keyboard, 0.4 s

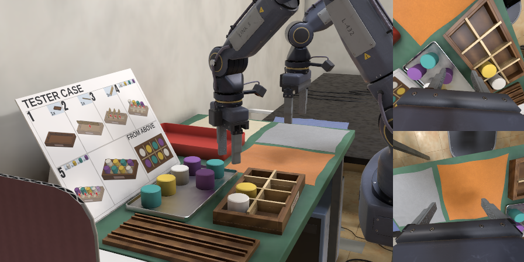R 274 344 1310, 0 100 0, -50 0 -87, 110. L 71 378 1076, 1 100 0, 40 0 -92, 61. Base. Camera 472, -1 28 96, 100 2 0

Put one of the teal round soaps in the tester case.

L> a23 f1 w64
